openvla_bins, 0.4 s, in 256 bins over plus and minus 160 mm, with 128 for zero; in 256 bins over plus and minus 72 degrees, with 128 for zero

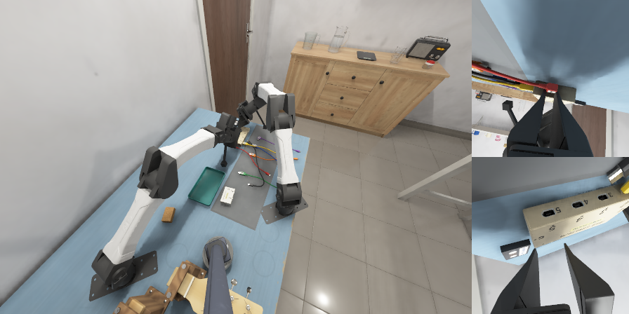R 25 -184 907, -76 43 48, -14 61 -78, 42. L -5 -63 833, 37 -8 93, -88 -34 32, 14. Camera 637, 0 -62 -78

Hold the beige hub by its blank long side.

128 125 132 128 128 129 142 128 128 128 128 128 128 13
